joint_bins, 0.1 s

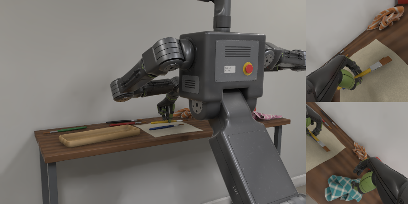R joints 28 85 -39 134 53 -57 46, 386 -300 129, 0 0 -100, 99 17 0, 25, tips 15 27 124, 24 66 126, 7 67 125, -10 40 66, -21 39 60. L joints 61 16 -86 107 25 -92 88, 443 -18 47, 0 0 -100, -100 -2 0, 8, tips 15 -34 124, 24 -57 126, 6 -58 125, -10 -43 56, -22 -42 51. Torso joints 406. Base. Camera -835 729 376, 88 -45 -16, -46 -89 0

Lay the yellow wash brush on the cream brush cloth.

128 128 128 128 128 128 128 66 128 128 128 128 128 128 128 128 128 128 128 128 128 128 128 127 128 127 127 127 129 128 0 128 128 128 128 128 128 128 128 128 128 128 128 128 128 128 128 128 128 128
